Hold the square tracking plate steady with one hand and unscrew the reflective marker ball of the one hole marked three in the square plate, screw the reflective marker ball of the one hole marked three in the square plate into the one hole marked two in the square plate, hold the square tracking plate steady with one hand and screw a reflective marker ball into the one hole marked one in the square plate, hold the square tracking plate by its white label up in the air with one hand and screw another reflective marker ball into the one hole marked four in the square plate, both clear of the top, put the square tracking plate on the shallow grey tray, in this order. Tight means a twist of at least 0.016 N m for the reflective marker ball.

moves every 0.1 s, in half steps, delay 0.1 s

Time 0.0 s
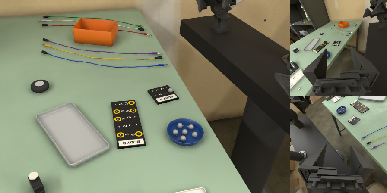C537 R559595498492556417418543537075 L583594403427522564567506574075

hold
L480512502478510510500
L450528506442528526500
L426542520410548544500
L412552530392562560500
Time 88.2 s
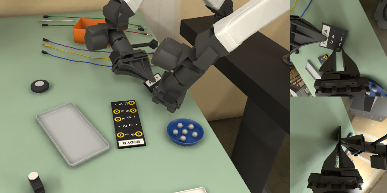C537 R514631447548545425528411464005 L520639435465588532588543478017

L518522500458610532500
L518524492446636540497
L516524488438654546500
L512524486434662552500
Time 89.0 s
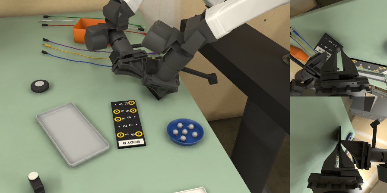C537 R514631447548545425528411464005 L520638434464588533485529406013

L482480490428664568500
L474476496428664570500
L472474498428664572500
L468472502428664572500
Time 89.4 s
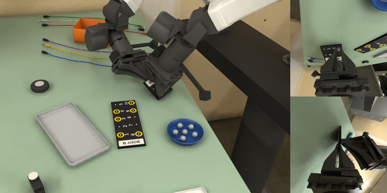C537 R514631447548545425528411464005 L520638434465588532422491439013

L468472506430664572500
L468470510430664572500
L472470512432660572500
L476472512438650568500
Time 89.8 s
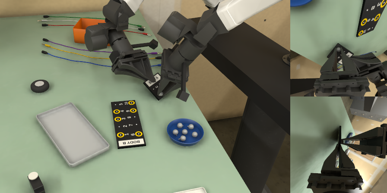C537 R514631447548545425528411464005 L520638434465588532412458520013

L484476506454618554500
L490480498470582538500
L492480496
hold
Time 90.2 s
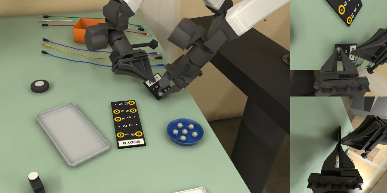C537 R514631447548545425528411464005 L519639434465588532433452557013

hold
L506500498512466486513
L516516498526420466500
L522520500540380450500
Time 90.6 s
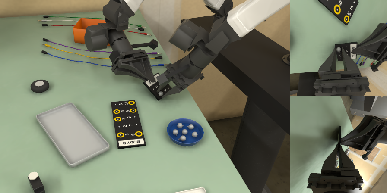C537 R514631447548545425528411464005 L520639434465588532430453553026

L522518502550356442500
L524520502556344436500
L530520498560338432500
L526516498562334430500
